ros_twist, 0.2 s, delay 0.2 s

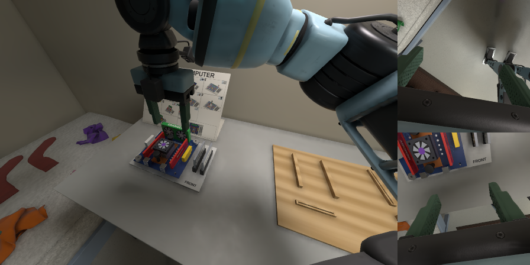R 487 9 251, 0 0 -100, -53 -85 0, 70. L 358 460 102, -1 0 -100, 0 -100 0, 110. Base. Camera 220 -14 445, 74 -13 -66, -17 -99 0

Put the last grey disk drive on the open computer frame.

finished: true
